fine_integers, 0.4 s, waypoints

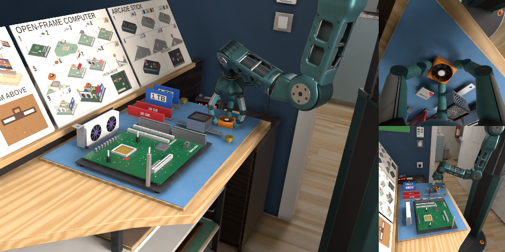R 256 -288 32, 0 0 -100, 31 95 0, 54, tips 0 -33 152, 31 18 153, -32 18 153. Base. Camera 478 946 563, -8 -91 -41, -100 5 7
25583,-28763,3206,-4941,-30997,-62,5439,0,-3338,15183,3135,1810,15260,-3196,1845,15258,0,0,0

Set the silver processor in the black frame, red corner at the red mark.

25459,-28734,3378,-4941,-30998,-56,3634,0,-2234,14827,1435,810,14660,-1496,845,14658,0,0,0
